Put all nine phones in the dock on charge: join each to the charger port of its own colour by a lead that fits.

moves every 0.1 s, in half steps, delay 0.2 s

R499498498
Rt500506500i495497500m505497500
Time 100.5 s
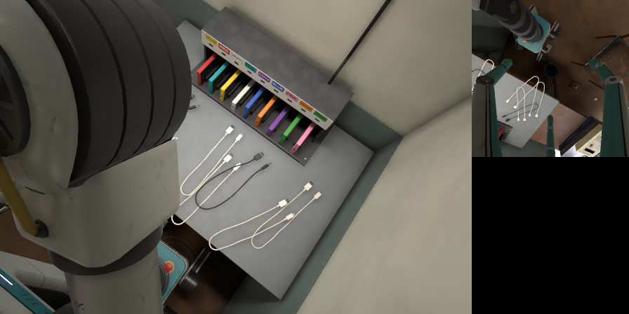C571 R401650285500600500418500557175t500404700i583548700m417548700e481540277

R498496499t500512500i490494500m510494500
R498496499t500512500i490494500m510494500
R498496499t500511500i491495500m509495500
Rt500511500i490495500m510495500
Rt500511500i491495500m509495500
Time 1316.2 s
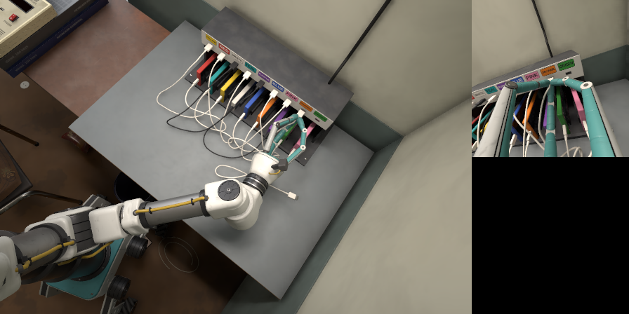C571 R556675337554507584551577461000t500493698i506503698m496503698e425672264

R503498510
hold
R503498510
hold
hold
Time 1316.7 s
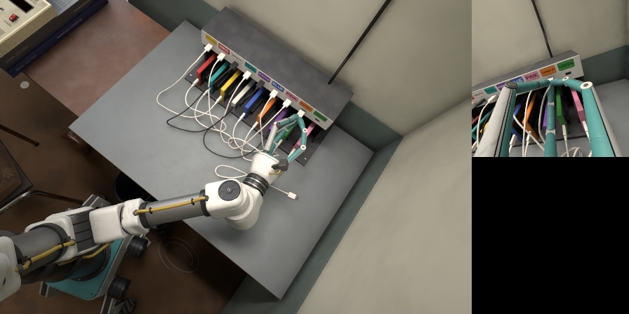C571 R556675337554507584551577461000t500493698i506503698m496503698e425672264

R503498512
hold
hold
R504498513
R505498515
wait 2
R505498515
R505498517
hold
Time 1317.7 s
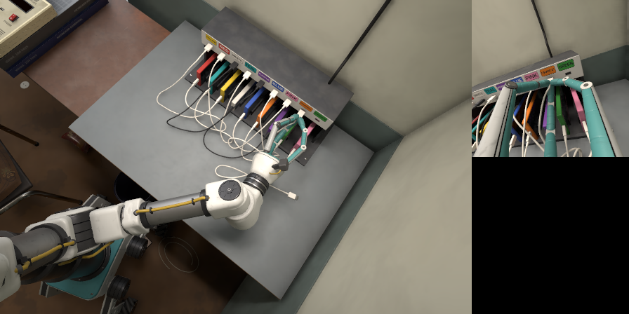C571 R556675338554507584551577461000t500493698i506503697m496503698e426672264

hold
R505498517
R506498519
hold
hold
R506498519
R506498521
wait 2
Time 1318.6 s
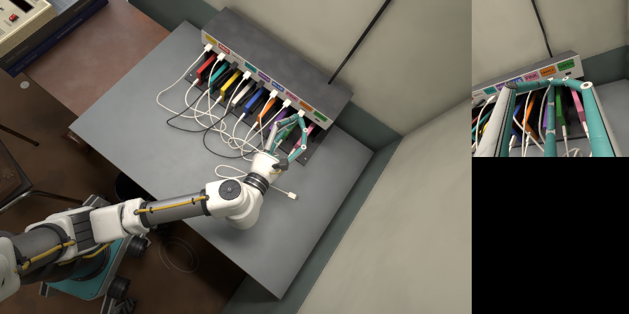C571 R556675338554507584551577461000t500493698i506503697m496503698e426672265

R503496510
R502496508
R501494504
R498494501
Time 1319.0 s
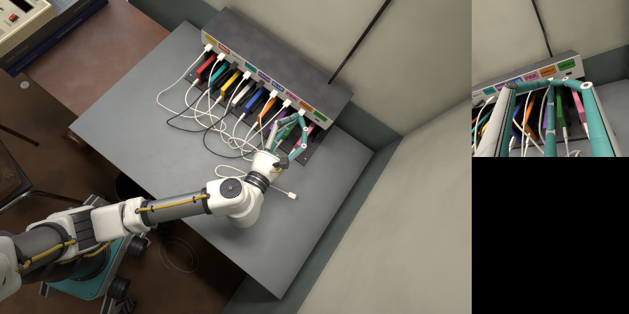C571 R557675339554507584551577461000t500493698i505502697m496503698e426672265

R498494499
R497494497
R497494497
R496494495
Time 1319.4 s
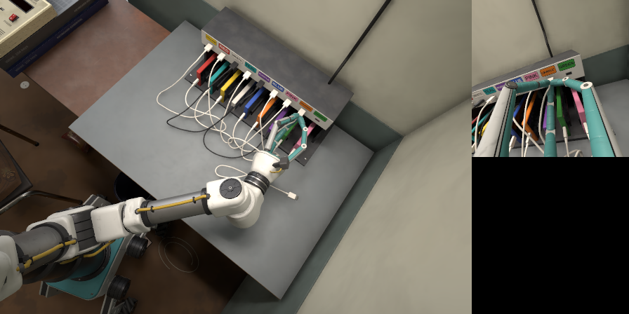C571 R556675338553507584551577461000t500494698i505503697m496503698e426672265

hold
R496496495
hold
hold
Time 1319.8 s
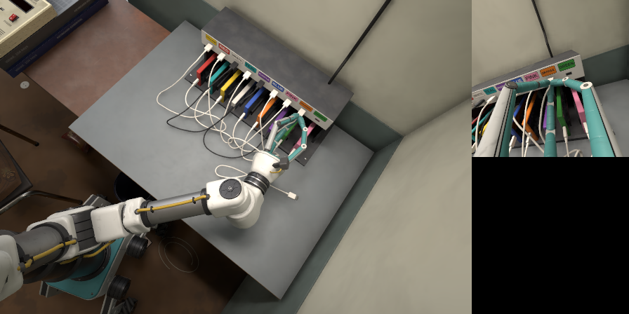C571 R556675338553507584551577461000t500494698i505503697m496503698e426672264

R498496499t500515494i481490492m518489491
Rt500504498i493496497m506496496
Rt500493501i506504501m493503500
Rt500489501i510507502m489506501
R496496495t500488501i512507502m488507502
R495498489t500494501i506504502m493504502
R494498481t500499500i502501500m498501500
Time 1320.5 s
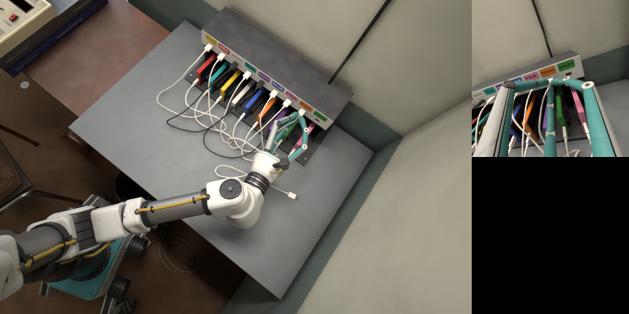C571 R556675338554507584551577461017t500484699i512507699m488507699e425672264

R494496473t500501500
R493494460m501499500
R492494452
R494496460
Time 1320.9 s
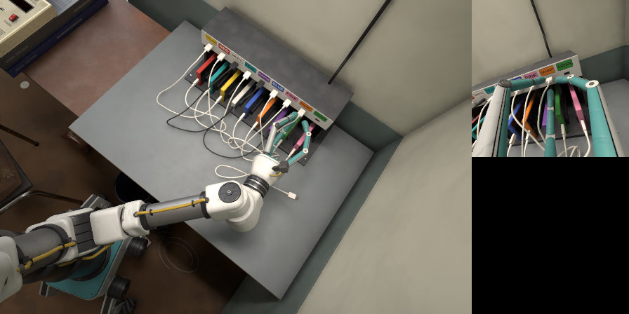C571 R556675335554507584551577461025t500481699i516509699m484509699e425672262

R495496474
R497496488
hold
hold
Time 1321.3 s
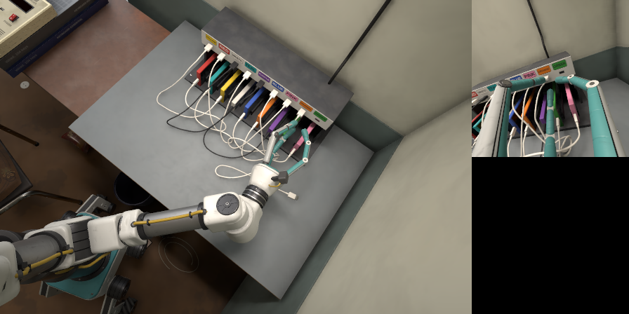C571 R555675330554507584551577461024t500481699i516509699m484509700e424673259

R495494491494504502500
R495492485486508502500
R493488477478512502500e479492529
R492486473473516502500
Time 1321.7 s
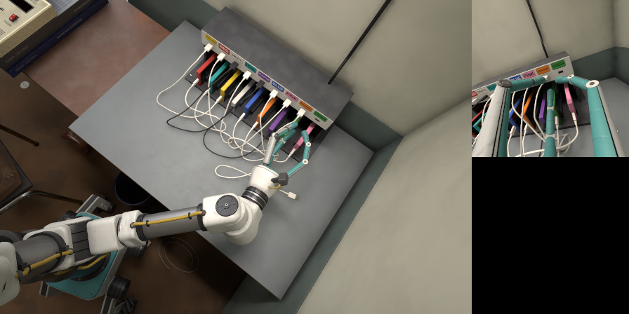C571 R555675328555509583550576459024t500481699i516509699m484509700e423673259

R491486469471518502500
R490488467469520501500
R489488464465522502500
R487490462463522502500t500502500i498499500m503499500
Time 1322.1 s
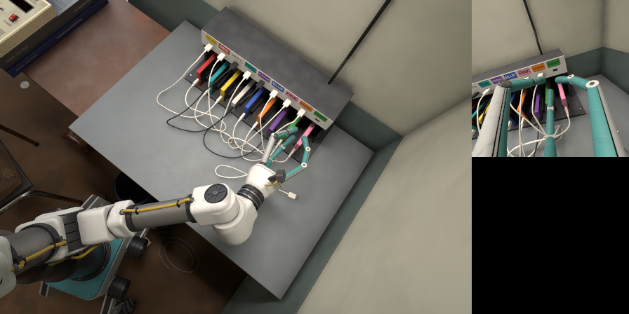C571 R555674324562522576544569443024t500481699i516509699m484509700e418671266

R485492463461524503500t500504500i496498500m504498500e473482543
R482496461459524504500t500504500e475488528
R484498467463522502500t500502499i498499499m503498499e481494512
R485498471467520501500t500506498i493496497m508495497e487500498
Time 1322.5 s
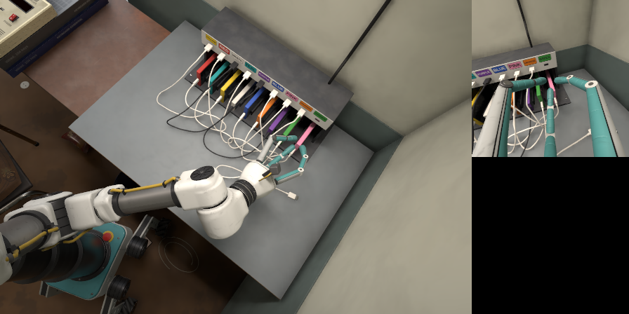C571 R553675317569538561535557425017t500485699i513508699m488507700e413668272

R487502477471518502500t500501500i499499500m502499499e493502490
R488504481473516502500t500504499i495497499m505497498e496504487
R489504483475516501500t500503499i496497499m504498499e498504486
R487506485475514501500t500498501i502501501m496502502e501506483
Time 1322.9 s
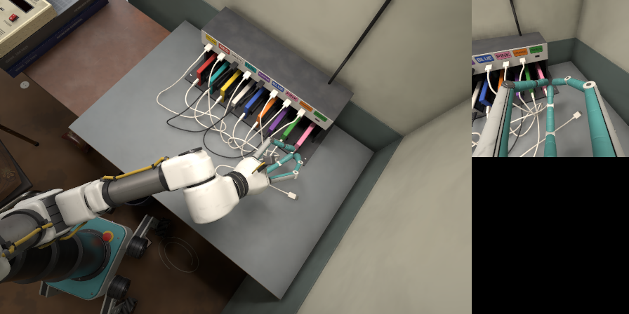C571 R551676312574549546526543414008t500488698i509505698m492504698e411668272

R487506485475514501500e503506480
R487506485475514501500e506508479
R488508487475516501500e508508479
R488510487475516501500e512510478
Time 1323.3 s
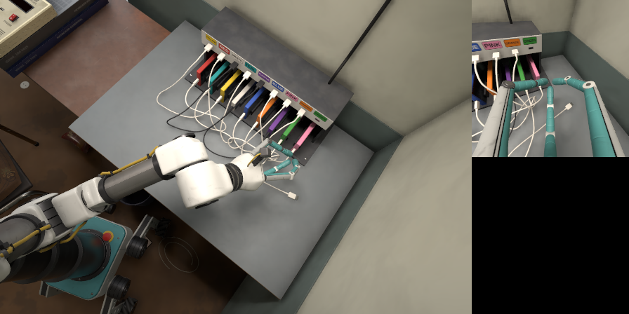C571 R550678309577555533518531407013t500487699i511506699m489506699e410669269

R488510487477514500500e516510477
R488512487478514502500e522510475
R488512487476514503500e526510474
R488514489475514501500e532510474
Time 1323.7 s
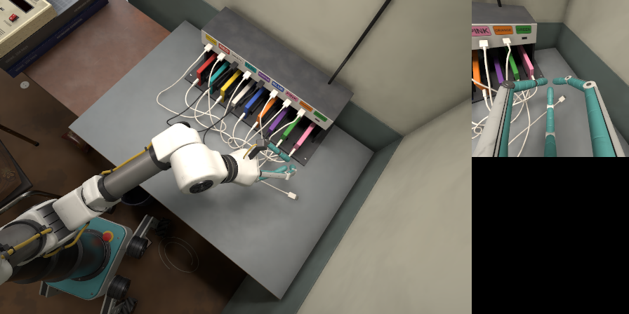C571 R548680306578559520510519402013t500487699i511506699m489506700e412671265

R489514491475514501500e536510475
R491516490475516501500e539510478
R491522490470518503500e534504496
R491530490465520502500e529498514
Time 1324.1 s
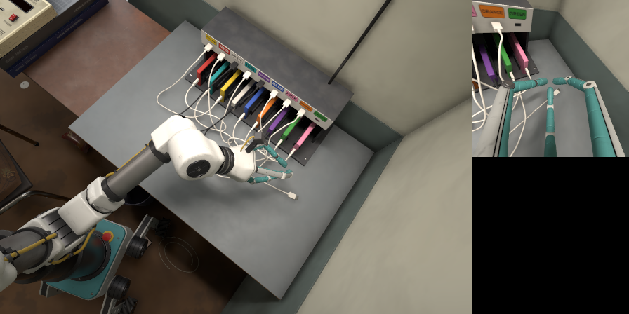C571 R547683304578562507503507400013t500487699i511506699m489506700e415672262

R491536492463522502500e525494528
R492538494463522502500
R494536495465522502500
R498536499467520501500
